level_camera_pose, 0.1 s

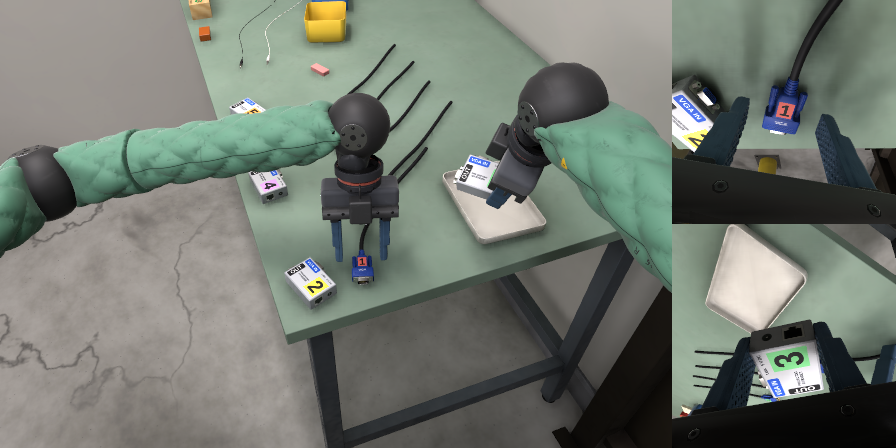R 208 540 574, -5 91 41, -49 34 -80, 49. L 4 659 559, 0 97 -26, 100 1 1, 58. Camera 1495, -4 73 68, 100 5 0
R552635393495591541451534420049 L501665390500597474600501501058

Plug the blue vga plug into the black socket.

R552635394495591541451534420040 L501669390500596474600500501058
